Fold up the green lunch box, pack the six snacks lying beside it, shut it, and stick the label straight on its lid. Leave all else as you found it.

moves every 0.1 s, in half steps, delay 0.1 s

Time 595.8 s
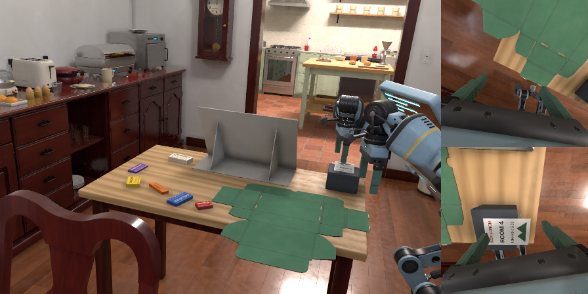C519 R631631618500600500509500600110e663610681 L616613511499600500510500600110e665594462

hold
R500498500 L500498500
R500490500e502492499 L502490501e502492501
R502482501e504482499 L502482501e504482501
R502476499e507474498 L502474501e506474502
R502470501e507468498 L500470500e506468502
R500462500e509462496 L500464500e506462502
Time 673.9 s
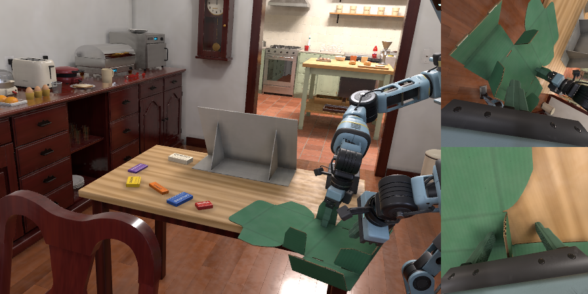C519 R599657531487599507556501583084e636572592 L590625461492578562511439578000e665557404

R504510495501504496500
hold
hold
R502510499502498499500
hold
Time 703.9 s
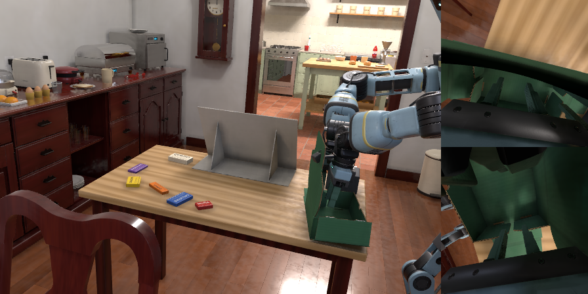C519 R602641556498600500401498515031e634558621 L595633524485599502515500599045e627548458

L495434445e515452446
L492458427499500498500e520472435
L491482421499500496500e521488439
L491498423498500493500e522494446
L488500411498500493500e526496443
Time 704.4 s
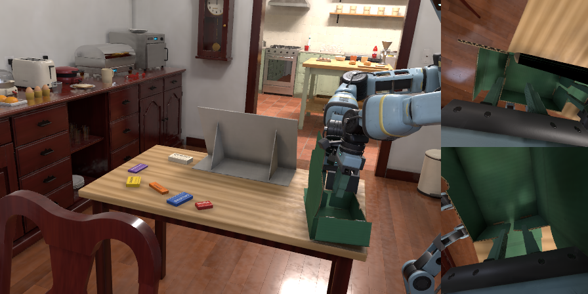C519 R602641556498600500401498515031e634558621 L594619507487599502515500599045e632537443

L488504397496500493500e532498436
L488506389496500493500e534502439
L487510390496500491500e535506443
L486524396496500491500e529514456
L489542407496498491500e521522469
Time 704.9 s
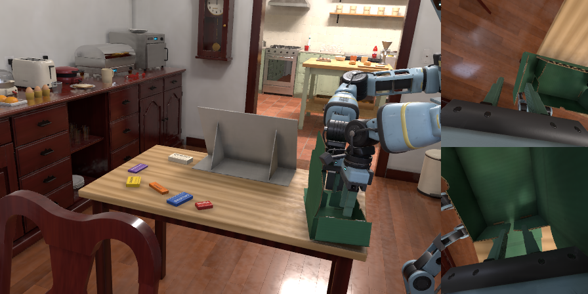C519 R602641556498600500401498516031e634558621 L591620478494600499515502599045e640537426

L494558440496498493500e505528491
L497564474495500495500
L497540495
L498514501
L498502501
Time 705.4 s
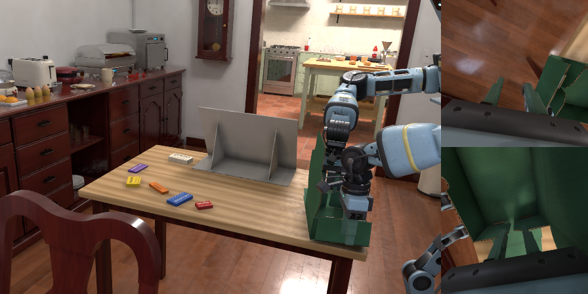C519 R602641556498600500401498516031e634558621 L589633467500600496514504599045e642544424

hold
L499510502
L501554513
L502594523
L503578528e480538534
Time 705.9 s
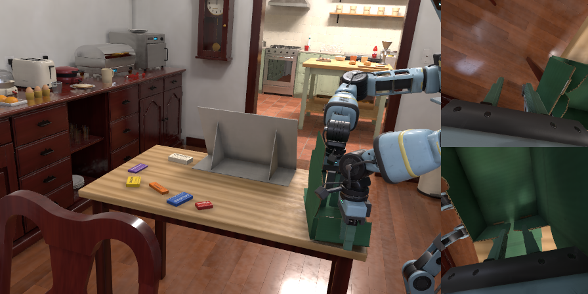C519 R602641556498600500401498516031e634558621 L590640469500600496514504599045e641546425

L503534526
L502508523
L503504519
L501506519
L501508517
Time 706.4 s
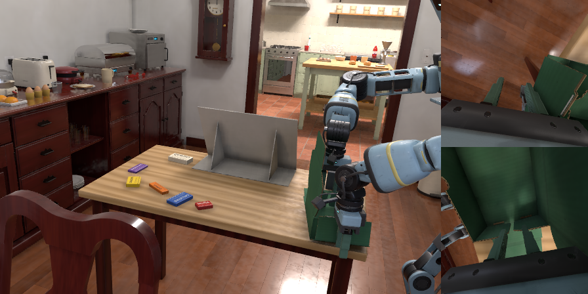C519 R602641556498600500401498516031e634558621 L590648475499600496514504599045e637552431

L501506511
L501502513
L502490521504500499500
L503478532511500499500
L505478541515500498500
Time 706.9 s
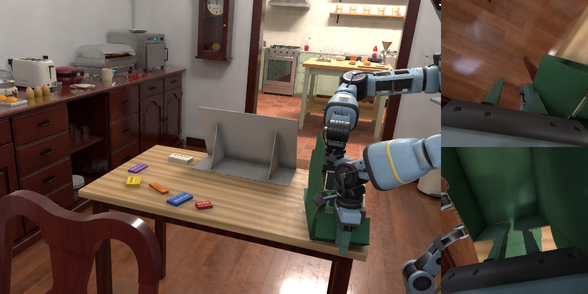C519 R602641556498600501401498516031e634558621 L591646478500600498514502599043e637552432

L506484545519500497500
L507492548531500494500
L506492545543500494500
L505486541545500494500e522522473
L503478540541500495500e518516480
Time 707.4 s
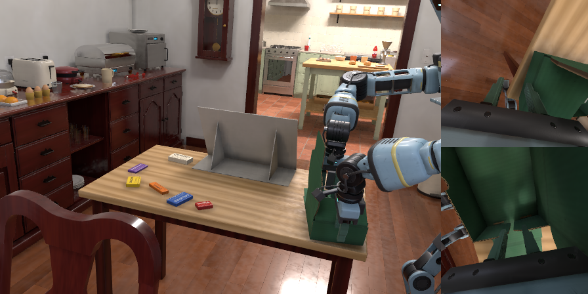C519 R602641556498600501401498516031e634558621 L593641490504596526514474595045e640554428

L503480547528500496500
L505490547516500496500
L504500551
L506508554502500501500
L504508553495496509500
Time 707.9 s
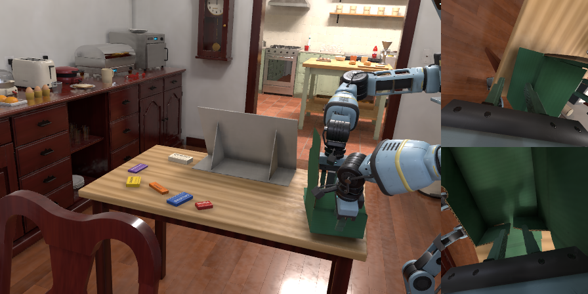C519 R602641556498600501401498516032e634557621 L593638498506590542512457590041e642557426

L502508552488494520500
L500510550479494531500
L498512543468494539500e466462547
L494510536467496543500e462462560
L491512531468498547500e468482562
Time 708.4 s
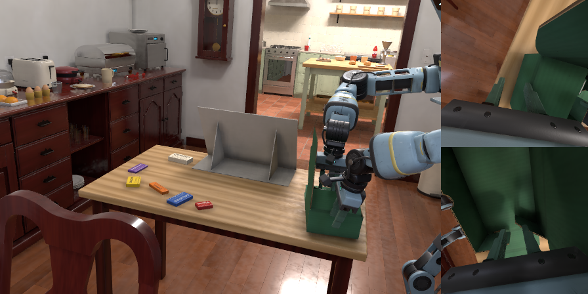C519 R601641557497600502402497517033e634557621 L593640503481596520514482598041e637550432

L492512529467500549500
R489496509501502502500 L505504495508500486500e506502485
hold
hold
hold
